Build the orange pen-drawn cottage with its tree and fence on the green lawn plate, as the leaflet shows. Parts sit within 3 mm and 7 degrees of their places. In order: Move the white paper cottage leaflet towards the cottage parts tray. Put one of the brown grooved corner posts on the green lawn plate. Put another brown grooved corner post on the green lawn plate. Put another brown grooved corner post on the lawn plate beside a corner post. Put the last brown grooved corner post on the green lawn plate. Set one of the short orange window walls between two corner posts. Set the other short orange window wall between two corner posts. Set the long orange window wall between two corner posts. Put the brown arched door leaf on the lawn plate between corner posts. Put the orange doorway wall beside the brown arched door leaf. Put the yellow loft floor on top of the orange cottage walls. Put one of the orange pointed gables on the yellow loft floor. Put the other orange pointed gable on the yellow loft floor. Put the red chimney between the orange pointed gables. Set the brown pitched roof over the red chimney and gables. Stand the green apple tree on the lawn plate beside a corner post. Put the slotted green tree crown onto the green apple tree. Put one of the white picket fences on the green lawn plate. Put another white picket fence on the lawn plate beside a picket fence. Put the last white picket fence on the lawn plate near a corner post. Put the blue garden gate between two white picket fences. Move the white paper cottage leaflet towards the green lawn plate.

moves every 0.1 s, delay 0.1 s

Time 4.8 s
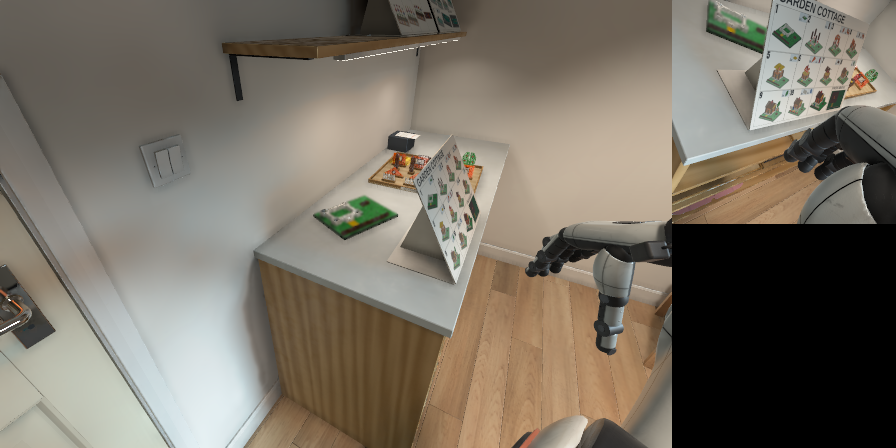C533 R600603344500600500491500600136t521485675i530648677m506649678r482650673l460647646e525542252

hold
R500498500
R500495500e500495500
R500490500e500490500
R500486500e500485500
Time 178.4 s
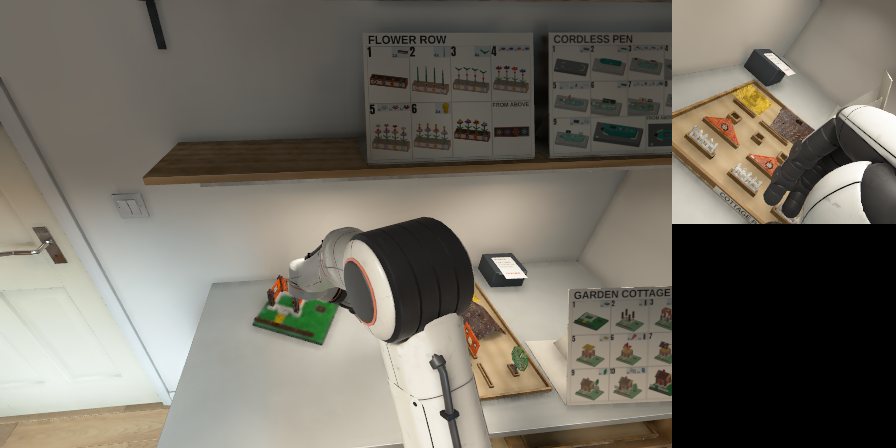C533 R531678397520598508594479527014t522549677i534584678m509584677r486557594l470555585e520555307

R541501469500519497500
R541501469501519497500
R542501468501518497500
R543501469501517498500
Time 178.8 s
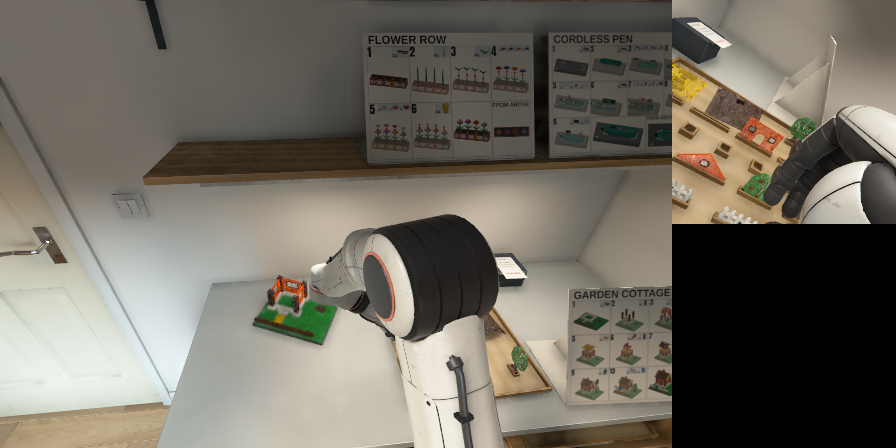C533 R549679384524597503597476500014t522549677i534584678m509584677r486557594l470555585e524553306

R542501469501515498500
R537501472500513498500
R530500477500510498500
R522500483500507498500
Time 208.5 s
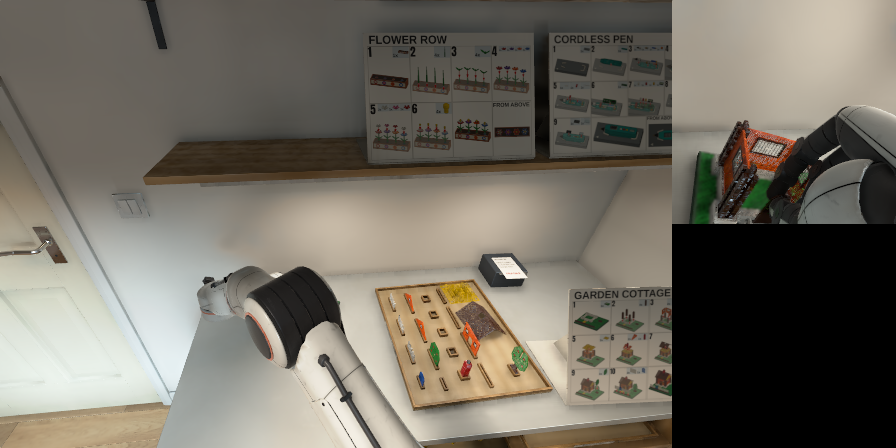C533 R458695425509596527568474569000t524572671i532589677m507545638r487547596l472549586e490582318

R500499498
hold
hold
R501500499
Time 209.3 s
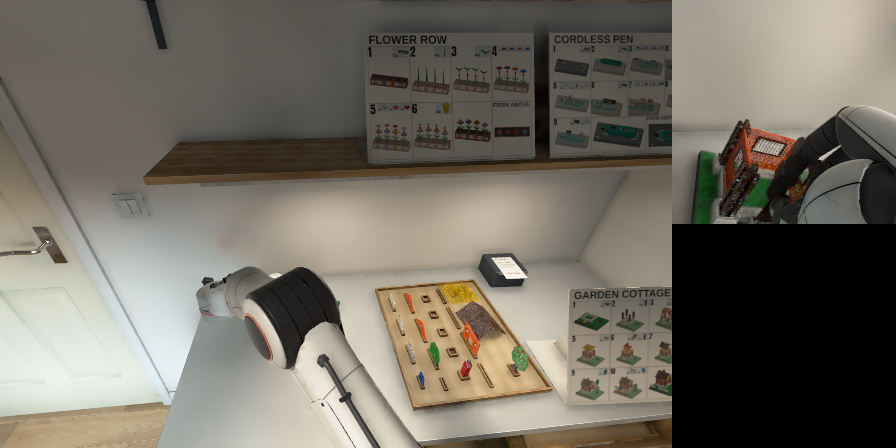C533 R458695425509596527568474569000t524572671i532589677m507545638r487547596l472549586e489582318

hold
hold
hold
R501500499
R501501499
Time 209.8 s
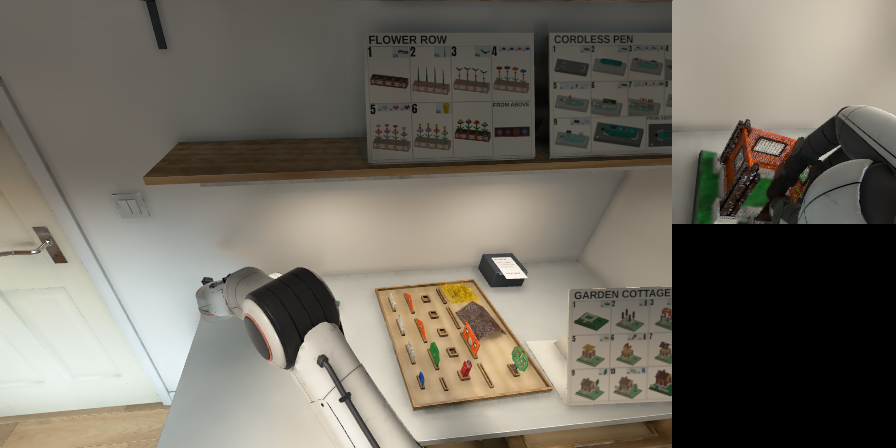C533 R457695424509596527568474569000t524572671i532589677m507545638r487547596l472549586e489582318

R500500500
R500498500
R500499499
hold
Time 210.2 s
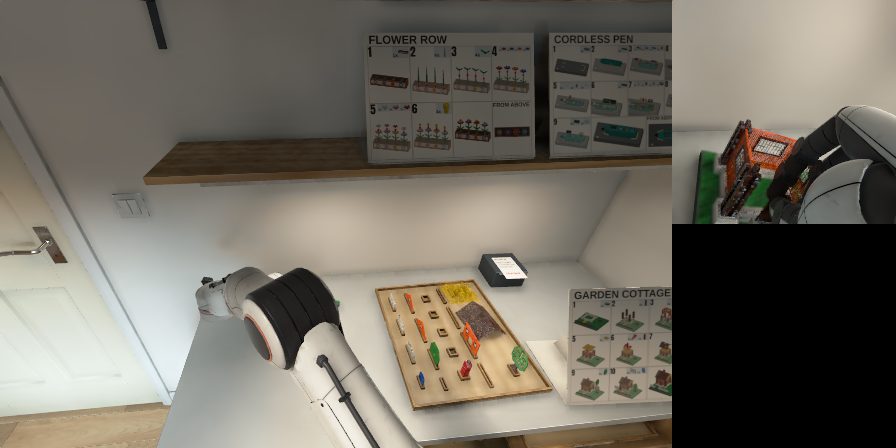C533 R457695425509596527568474569000t523572671i532589677m507545638r487547596l472549586e489582318

R501500499
hold
hold
R500499501
R500499500
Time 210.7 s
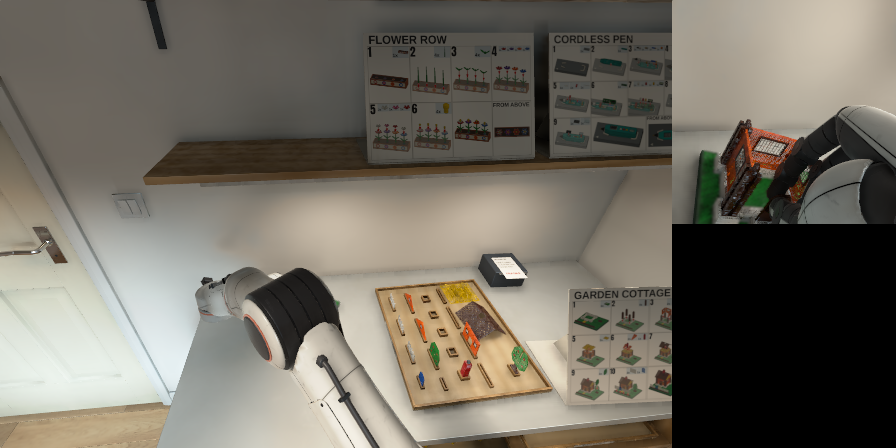C533 R457695425509596527568474569000t523572671i532589677m507545638r487547596l472549586e489582318

hold
hold
hold
R501500499
R501500500
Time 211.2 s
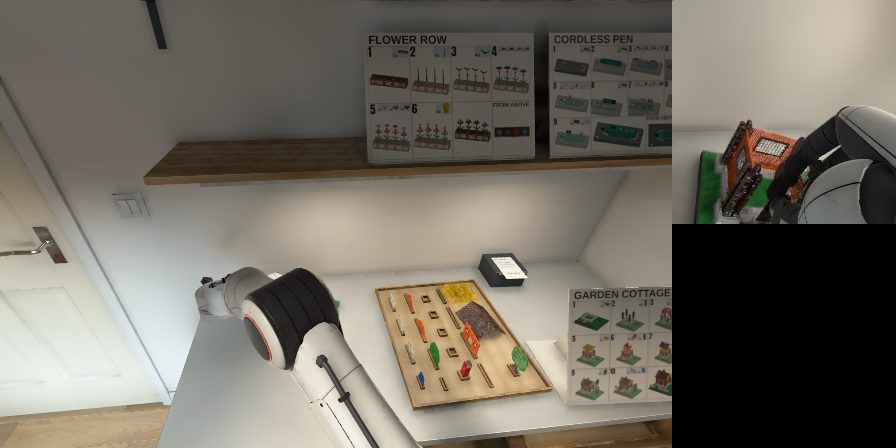C533 R457695425509596527568474569000t523572671i532589677m507545638r487547596l472549586e489582318

R500499501
R500498500
R501499499
hold
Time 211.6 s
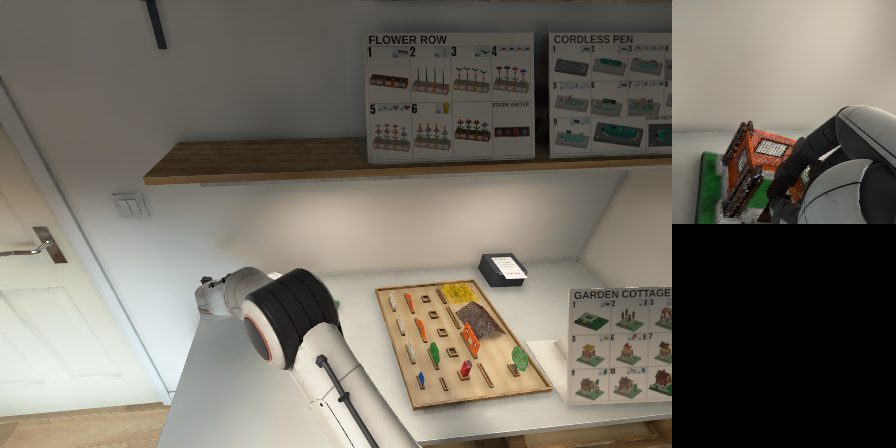C533 R457695425509596527568474569000t523572671i532589677m507545638r487547596l472549586e489583318

R501500500
R501501500
R501500500
R501499502
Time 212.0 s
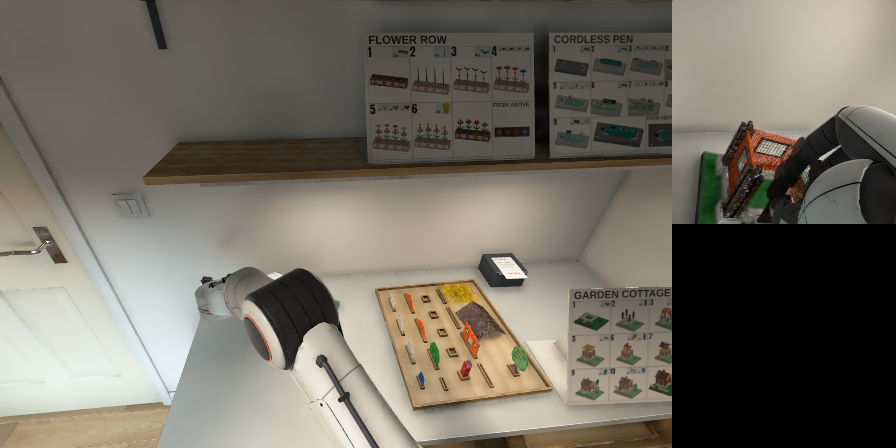C533 R457695425509596527568474569000t523572671i532589677m507545638r487547596l472549586e489583318

R502499502
R502498500
R502497500
hold
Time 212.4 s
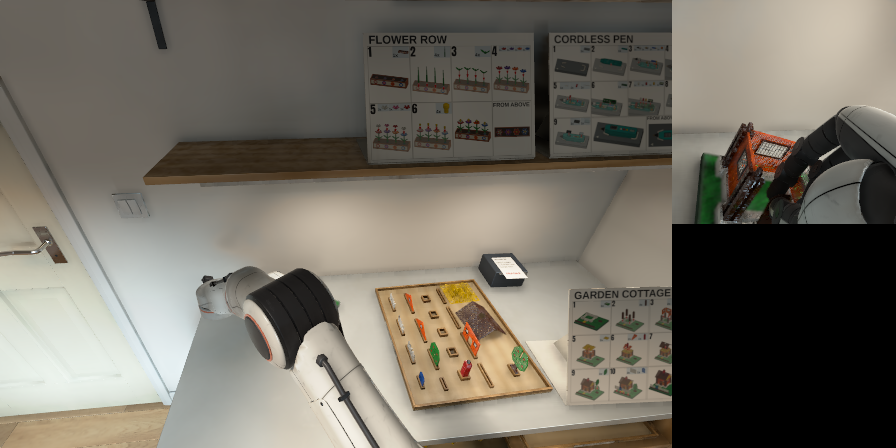C533 R457695426509596527568474569000t523572671i532589677m507545638r487547596l472549586e489583319

R502497500
R502497499
hold
hold
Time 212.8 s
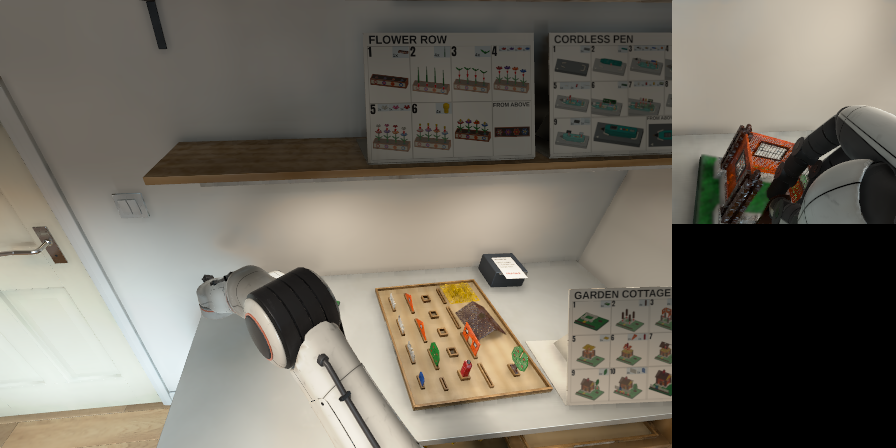C533 R458694426509596527568474569000t523572671i532589677m507545638r487547596l472549586e490582319

Rt499494503i500501500m501501497
Rt498489504i499507499m501495491
Rt497485505
Rt493483505i498507499m500495491
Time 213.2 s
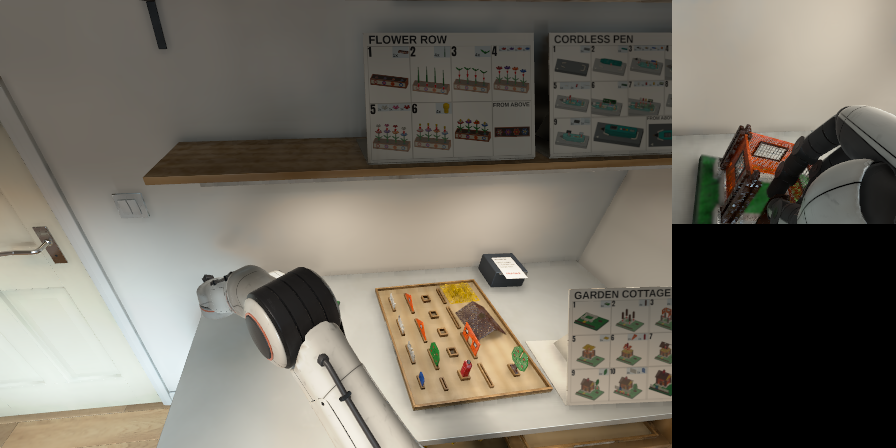C533 R458694426509596527568474569000t526568673i532593676m507545636r487547596l472549586e490582319

Rt495495501i499510500
Rt497502499i500513501
Rt498504498i500509502
Rt498503499i500503502m501498494
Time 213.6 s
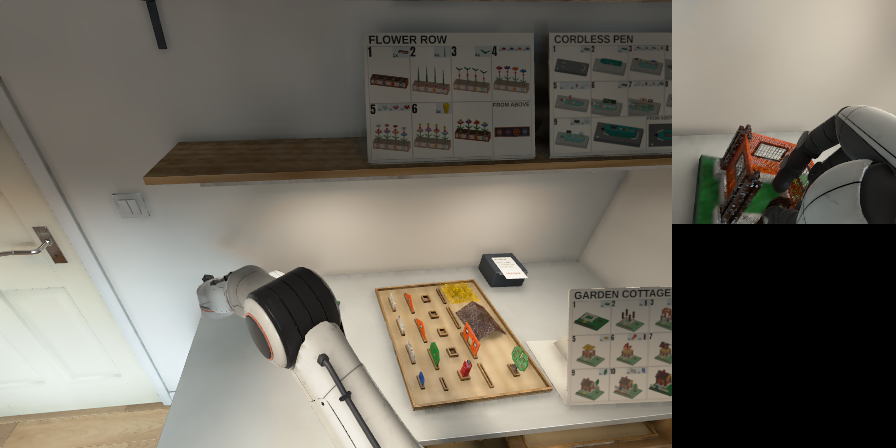C533 R458694426509596527568474569000t525565674i531606676m507543634r487547596l472549586e490582319

Ri499500501m501498493
hold
hold
R501496499m500498493
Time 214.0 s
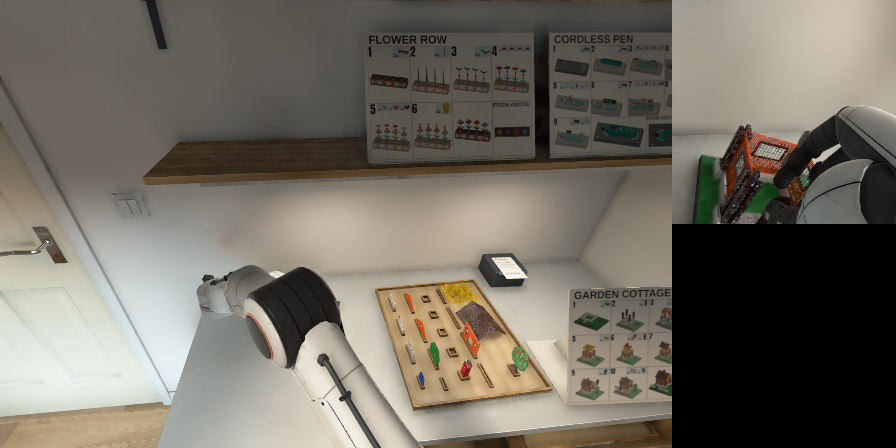C533 R458694426509596527568474569000t526568673i530608678m507543633r487547596l472549586e490582319

R501493499
R501487499
R501482499m501497492
R501480500
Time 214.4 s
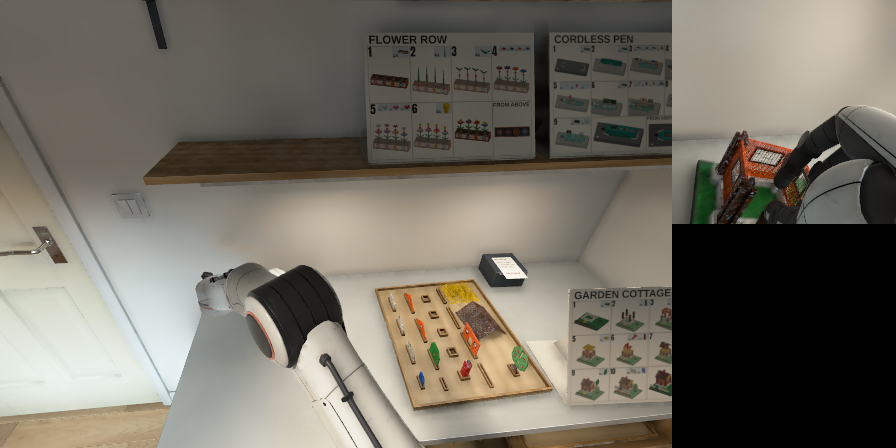C533 R458689426509596527568474569000t526568673i530608678m507544632r487547596l472549586e491580317

R501482500
R501489499t497499500
R501495499
hold
